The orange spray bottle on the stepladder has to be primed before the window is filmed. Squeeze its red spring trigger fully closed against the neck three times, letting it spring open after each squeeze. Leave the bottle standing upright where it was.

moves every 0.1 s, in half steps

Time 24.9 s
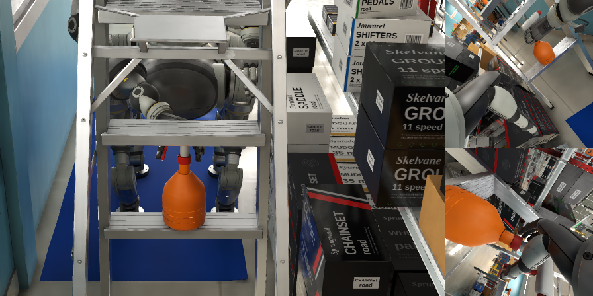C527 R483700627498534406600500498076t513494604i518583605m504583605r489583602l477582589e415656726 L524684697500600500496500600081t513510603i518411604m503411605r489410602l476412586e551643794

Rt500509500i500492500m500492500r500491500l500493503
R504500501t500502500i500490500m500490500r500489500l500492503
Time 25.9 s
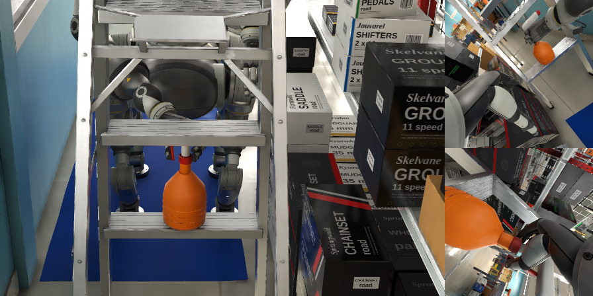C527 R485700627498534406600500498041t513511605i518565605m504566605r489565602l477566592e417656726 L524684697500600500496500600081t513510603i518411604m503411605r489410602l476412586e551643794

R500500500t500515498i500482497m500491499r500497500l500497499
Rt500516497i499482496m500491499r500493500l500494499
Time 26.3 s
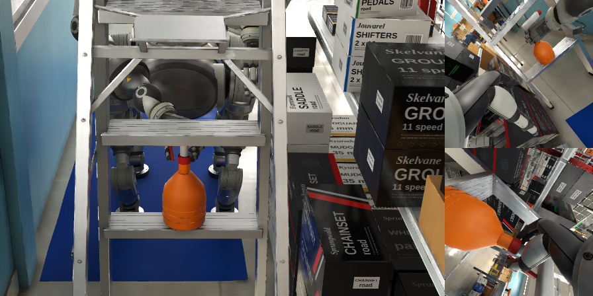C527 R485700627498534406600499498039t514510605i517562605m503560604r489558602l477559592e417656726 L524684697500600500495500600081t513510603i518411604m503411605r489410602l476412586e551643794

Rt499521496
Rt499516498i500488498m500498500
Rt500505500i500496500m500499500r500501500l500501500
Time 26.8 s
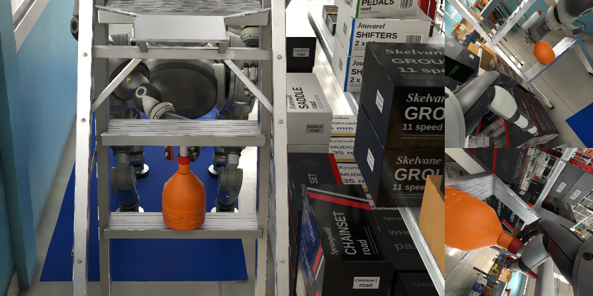C527 R485700627498534406600499498043t514507605i518564606m503561605r489557602l477559592e417656726 L524684697500600500496500600081t513510603i518411604m503411605r489410602l476412586e551643794

Rt500499500m500501500r500502500l500502500
Ri500500499m500501500r500502500l500502500
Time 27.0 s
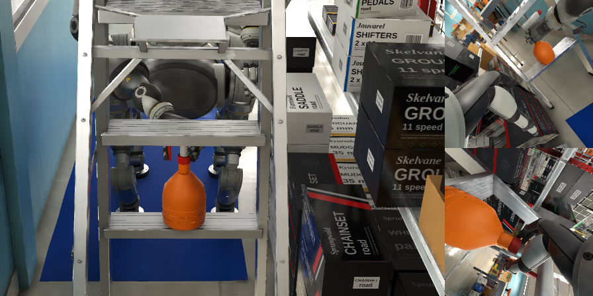C527 R484700627498534406600500498047t514504605i518565606m503562605r489559602l477560592e417656726 L524684697500600500496500600081t513510603i518411604m503411605r489410602l476412586e551643794

R497500500t499500500i500502500m500503500r500504500l500504500
Rt499498500i500508500m501509500r500509500l500509500
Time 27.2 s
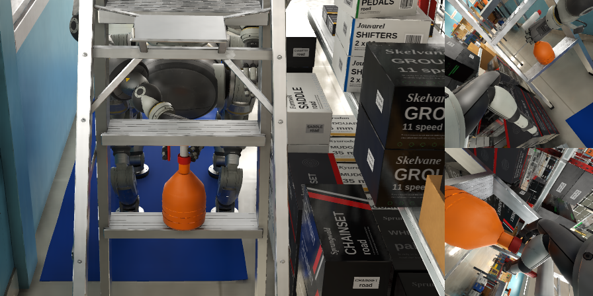C527 R484700627498534406600500498051t514502605i518567605m503565605r489561602l477563592e416656726 L524684697500600500496500600081t513510603i518411604m503411605r489410602l476412586e551643794

R497500500t498495500i500512500m501515500r500513500l500515499
R497500500t498493500i500516499m501519499r500517500l500516497
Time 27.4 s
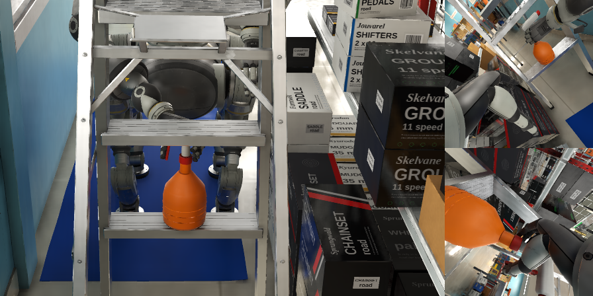C527 R484700627498534406600500498064t512498604i518575606m503574605r489569603l477573592e416656726 L524684697500600500496500600081t513510603i518411604m503411605r489410602l476412586e551643794

R494500501t499490499i500513499m501516499r500516500l500513496
Rt500492499i500506500m500507500r500512499l499508497
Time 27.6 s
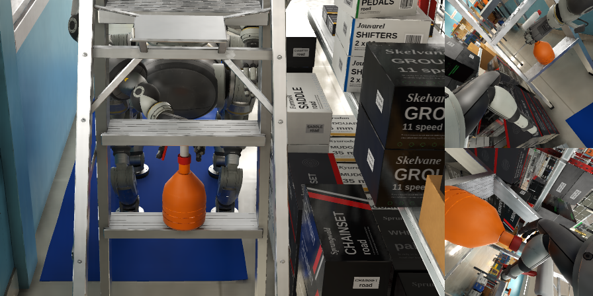C527 R483700628498534406600500498080t512492604i518584605m504585604r489580603l477581589e416656726 L524684697500600500496500600081t513510603i518411604m503411605r489410602l476412586e551643794

hold
Rt501502501m499498501
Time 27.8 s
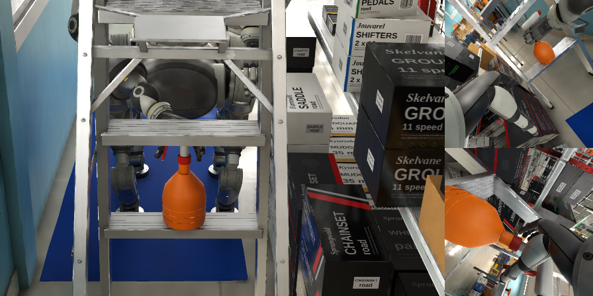C527 R483700628498534406600500498080t512489603i518584605m504585605r489584602l476584588e415656726 L524684697500600500496500600081t513510603i518411604m503411605r489410602l476412586e551643794

Rt501504501
Rt500506501i500498500m500498500r500497500l500499500
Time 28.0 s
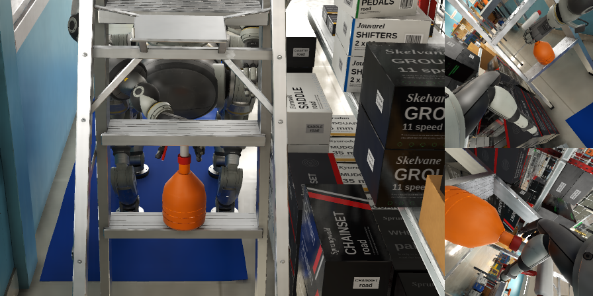C527 R483700628498534406600500498079t513492604i518584605m503584605r489584602l476583588e415656726 L524684697500600500496500600081t513510603i518411604m503411605r489410602l476412586e551643794

R501500498t500508501i500495500m500495500r500494500l501496502
R503500500t500503501i500492500m500492500r500491500l501494503
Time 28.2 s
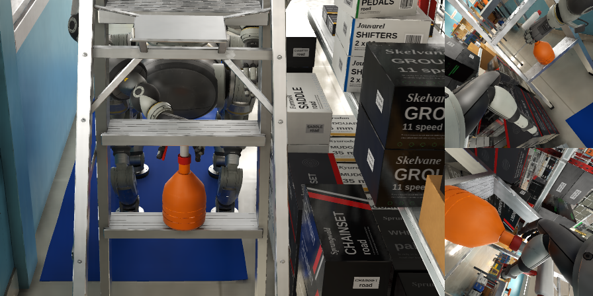C527 R483700627498534406600500498072t513495604i518580605m503581605r489580602l477581589e415656726 L524684697500600500496500600081t513510603i518411604m503411605r489410602l476412586e551643794

R504500501t500500501i500490500m500490500r500489500l500493503
R504500501i500489500m500489500r500489500l500492502
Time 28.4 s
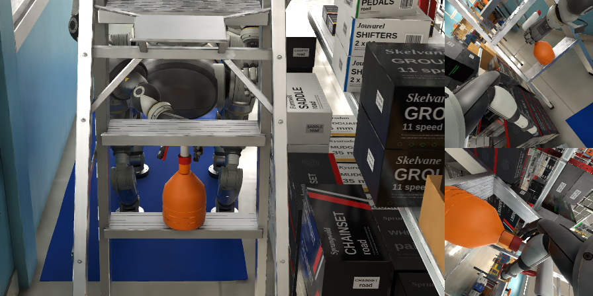C527 R484700627498534406600500498068t512493604i518574605m503574605r489573602l477577591e416656726 L524684697500600500496500600081t513510603i518411604m503411605r489410602l476412586e551643794

R506500499i500489500m500489500r500489500l500491501
R506500499t501500500i500489500m500488500r500489500l500490500
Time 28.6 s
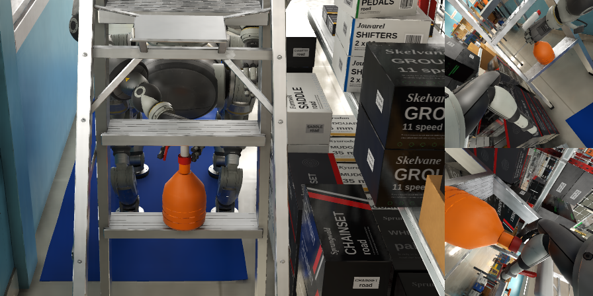C527 R484700627498534406600500498062t513493604i518567606m503567605r489566602l477570592e416656726 L524684697500600500496500600081t513510603i518411604m503411605r489410602l476412586e551643794

Rt500504501i500499500m500501500r500497500l500495500
R503500500t500514503i500499500m500502500
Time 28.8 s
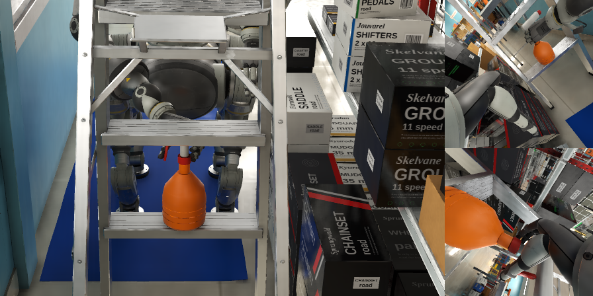C527 R484700627498534406600500498061t513492604i518566606m503566605r489563602l477567592e417656726 L524684697500600500495500600081t513510603i518411604m503411605r489410602l476412586e551643794

Rt499523503i500496499m500501499
Rt500523503i500491499m500497499
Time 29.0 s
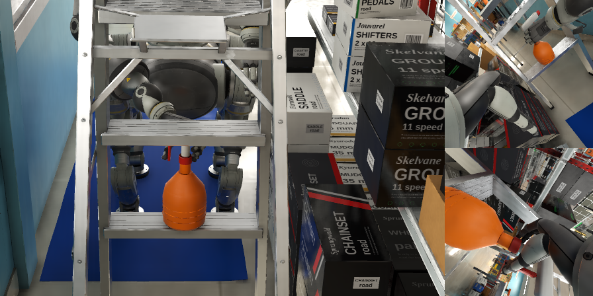C527 R485700627498534406600500498049t513504607i518566605m503567605r489565602l477567592e417656726 L524684697500600500496500600081t513510603i518411604m503411605r489410602l476412586e551643794

R502500501t500516500i500488498m500495499r500499500l500499500
Ri499487498r500497500l500497500
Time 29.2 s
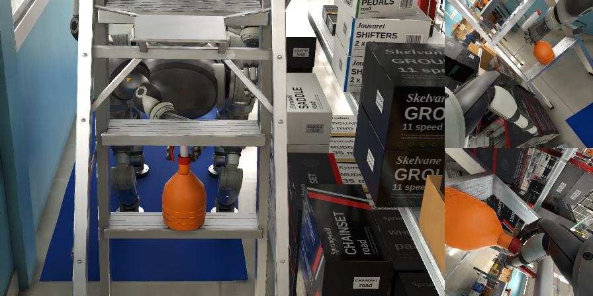C527 R485700627498534406600500498041t513509607i518563605m503564604r489565602l477566592e417656726 L524684697500600500495500600081t513510603i518411604m503411605r489410602l476412586e551643794

Rm500497499
R500500500t499509499i499489498m500497500r500497500l500497500
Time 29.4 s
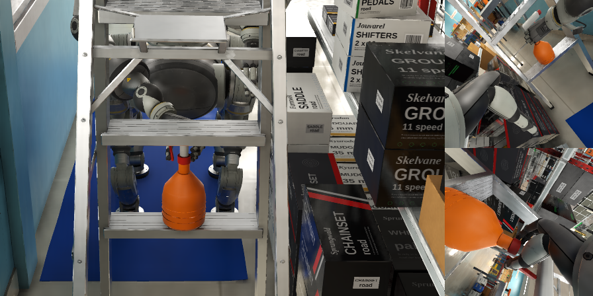C527 R485700627498534406600500498041t513508606i517562605m503562604r489562602l477564592e417656726 L524684697500600500495500600081t513510603i518411604m503411605r489410602l476412586e551643794

Rt499511499m500497500r500497500l500497500
Rt499512498i500489497m500497500
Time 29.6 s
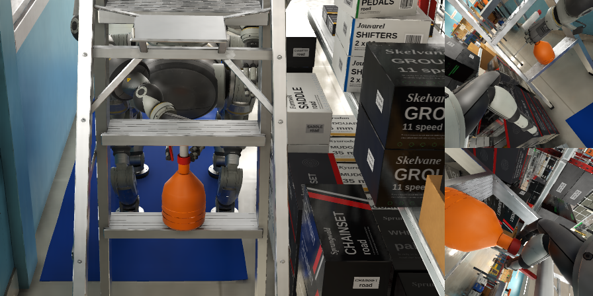C527 R485700627498534406600500498040t514508606i517561605m503561604r489561602l477562592e417656726 L524684697500600500496500600081t513510603i518411604m503411605r489410602l476412586e551643794

Rt499509499i500491498
Rt500503500i500497500m500500499r500501500l500501500
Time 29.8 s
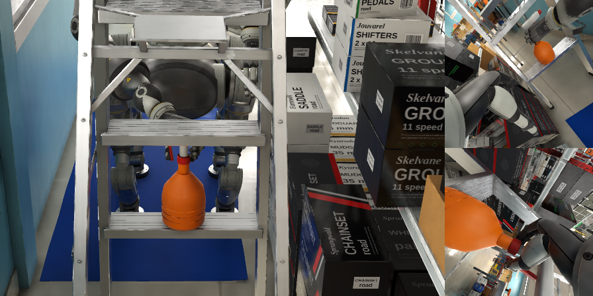C527 R485700627498534406600500498040t514508606i517561605m503561604r489560602l477562592e417656726 L524684697500600500496500600081t513510603i518411604m503411605r489410602l476412586e551643794

R497500500t500500501i500501500m500501500r500502500l500502500
Rt500500501i500501500m500502500r500503500l500503500
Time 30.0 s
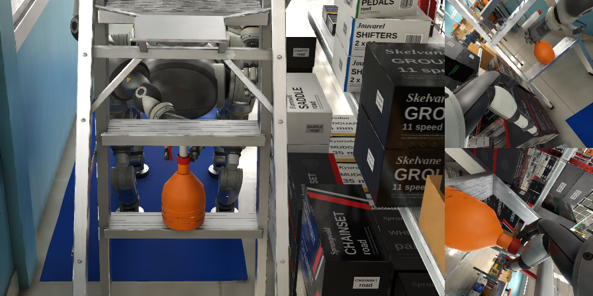C527 R484700627498534406600500498045t514504606i517563605m503562604r489561602l477563592e417656726 L524684697500600500496500600081t513510603i518411604m503411605r489410602l476412586e551643794

R497500500t499501501i500501500
R497500500t499502501m500502500r500502500l500502500
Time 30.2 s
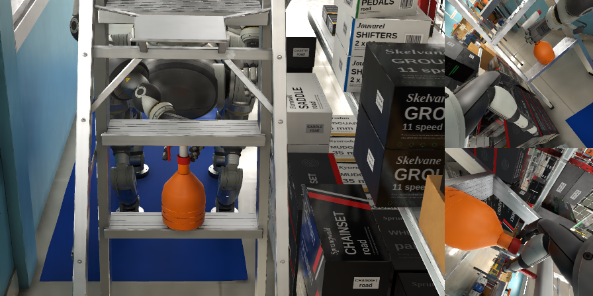C527 R484700627498534406600500498049t514502606i517565605m503563604r489563602l477565592e417656726 L524684697500600500496500600081t513510603i518411604m503411605r489410602l476412586e551643794

R494500501t500501501i500502500m500504500r500504500l500504500
R494500501t500495499i500508499m500510500r500509500l500509500
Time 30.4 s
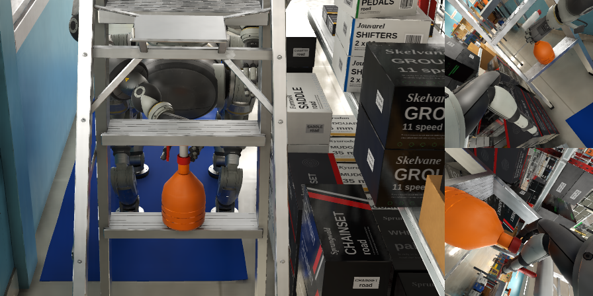C527 R484700627498534406600500498053t513501606i518567606m503566604r489565602l477567592e416656726 L524684697500600500496500600081t513510603i518411604m503411605r489410602l476412586e551643794

R493500500t499491498i500516499m500519500r500515500l500514498
R493500500t499489497i500523498m500522500r500520500l499516495
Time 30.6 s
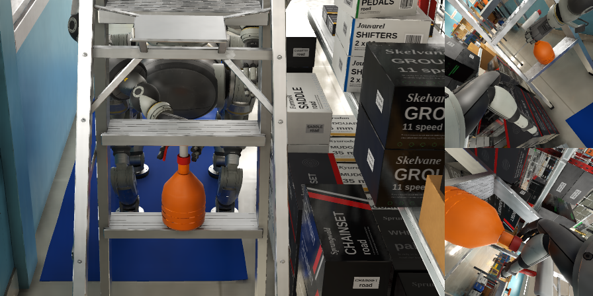C527 R483700627498534406600500498070t512494605i518577605m503578605r489575602l477577591e415656726 L524684697500600500496500600081t513510603i518411604m503411605r489410602l476412586e551643794

R493500500t500490497m500517501r500518500l499514494
R494500501i500508499l500507496
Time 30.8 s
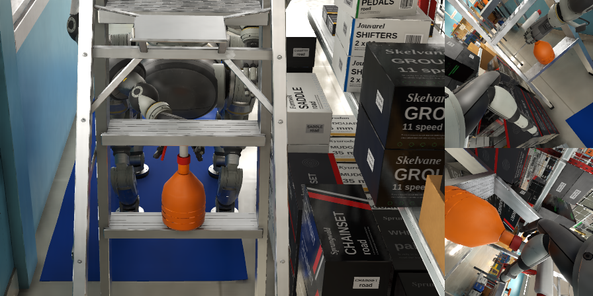C527 R482700627498534406600500498080t513489603i518591604m503589605r489587602l477585588e415656726 L524684697500600500496500600081t513510603i518411604m503411605r489410602l476412586e551643794

Rt500499499m500502500r500505500l500505497
Rt500502501i500498501l500502499
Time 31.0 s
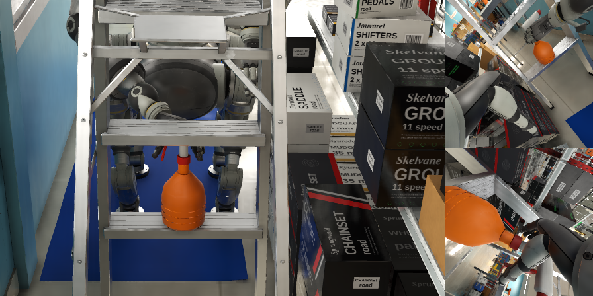C527 R482700628498534406600500498080t513488603i518590604m503590605r489590602l477587586e414656726 L524684697500600500496500600081t513510603i518411604m503411605r489410602l476412586e551643794

hold
hold
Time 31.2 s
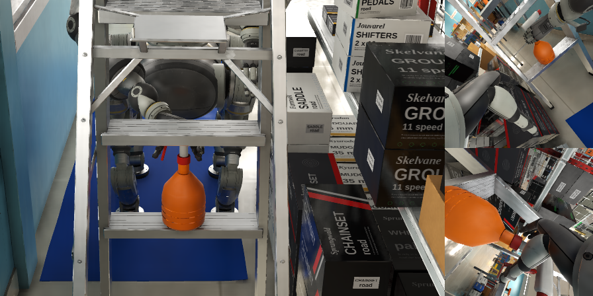C527 R482700628498534406600500498080t513489603i518589604m503589605r489590602l477588586e414656726 L524684697500600500496500600081t513510603i518411604m503411605r489410602l476412586e551643794

R496498502
R494496508
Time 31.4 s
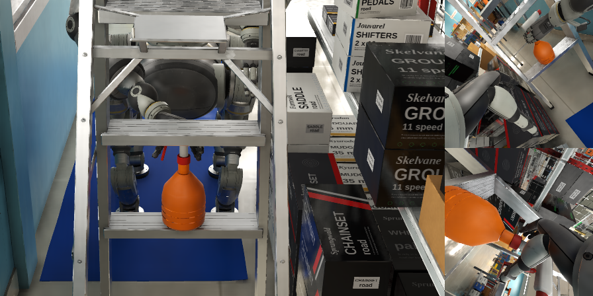C527 R481700628498534406600500498080t513490603i518589604m503589605r489590602l477588586e414656726 L524684697500600500496500600081t513510603i518411604m503411605r489410602l476412586e551643794

R496492522
R500488537
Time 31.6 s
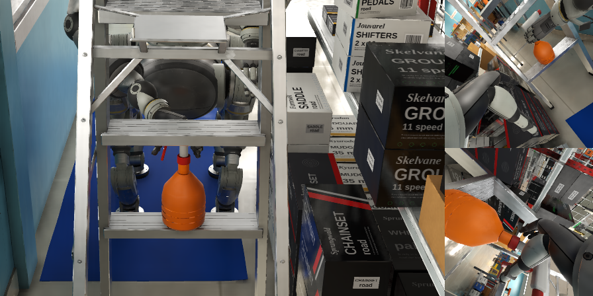C527 R481699631498534406600500498080t513490603i518589604m503589605r489590602l477588586e412656728 L524684697500600500495500600081t513510603i518411604m503411605r489410602l476412586e551643794

R500480557
R501474576
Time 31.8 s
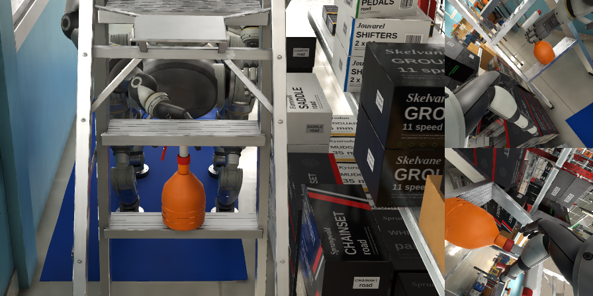C527 R481696638498534406600500498080t513490603i518589604m503589605r489590602l477588586e410657732 L524684697500600500496500600081t513510603i518411604m503411605r489410602l476412586e551643794

R501468588
R501466593
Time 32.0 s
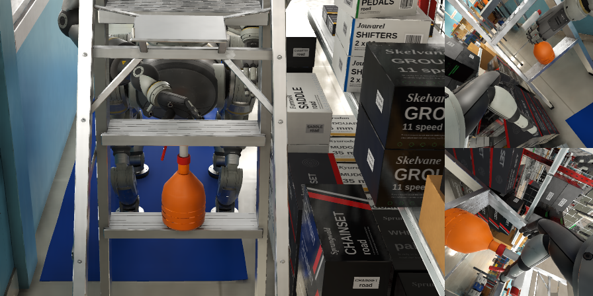C527 R481693648498534406600500498080t513490603i518589604m503589605r489590602l477588586e406657739 L524684697500600500496500600081t513510603i518411604m503411605r489410602l476412586e551643794

R501468588
R502472574
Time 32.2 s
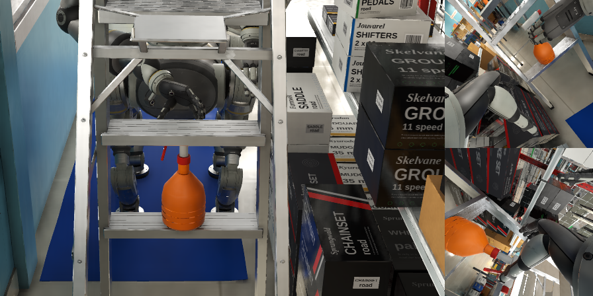C527 R482690657498534406600500498080t513490603i518589604m503589605r489590602l477588586e403657747 L524684697500600500496500600081t513510603i518411604m503411605r489410602l476412586e551643794

R500482543
R499494514
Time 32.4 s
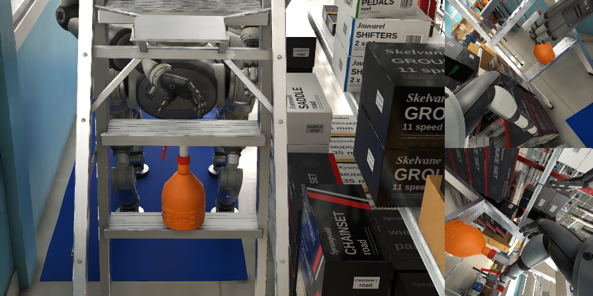C527 R482688660498534406600500498080t513490603i518589604m503589605r489590602l477588586e402656752 L524684697500600500496500600081t513510603i518411604m503411605r489410602l476412586e551643794

hold
hold
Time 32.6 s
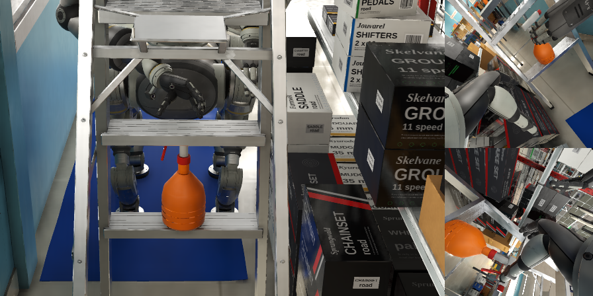C527 R482688660498534406600500498080t513490603i518589604m503589605r489590602l477588586e402656752 L524684697500600500496500600081t513510603i518411604m503411605r489410602l476412586e551643794

hold
hold
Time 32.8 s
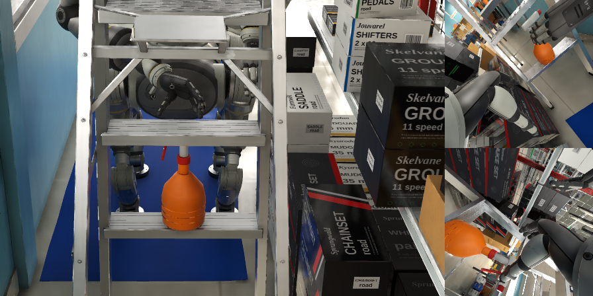C527 R482688660498534406600500498080t513490603i518589604m503589605r489590602l477588586e402656752 L524684697500600500496500600081t513510603i518411604m503411605r489410602l476412586e551643794

hold
hold
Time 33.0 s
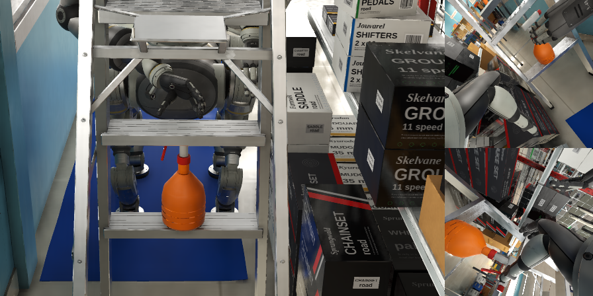C527 R482688660498534406600500498080t513490603i518589604m503589605r489590602l477588586e402656752 L524684697500600500496500600081t513510603i518411604m503411605r489410602l476412586e551643794

hold
hold
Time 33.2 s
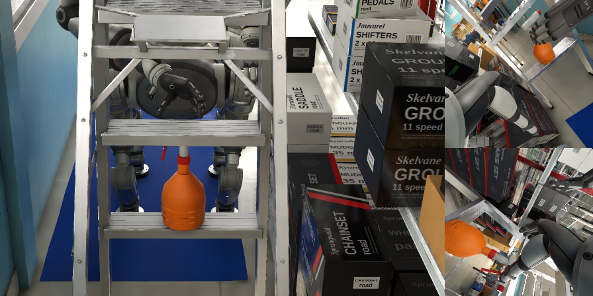C527 R482688660498534406600500498080t513490603i518589604m503589605r489590602l477588586e402656752 L524684697500600500496500600081t513510603i518411604m503411605r489410602l476412586e551643794

done
